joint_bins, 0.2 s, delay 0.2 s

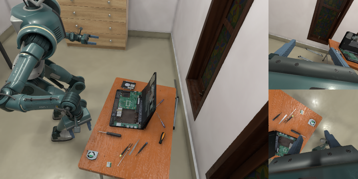R joints -53 59 67 101 73 -100 -127, 221 -622 300, 4 -3 -100, -95 -32 -2, 70. L joints -44 30 14 109 -14 22 -132, 357 358 195, 97 -25 -8, -24 -97 8, 110. Torso joints 265. Base. Camera 324 -1127 1069, 19 68 -71, 97 -22 5

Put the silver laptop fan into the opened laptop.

139 121 120 127 116 130 201 162 128 128 128 128 128 128 128 255 128 128 128 128
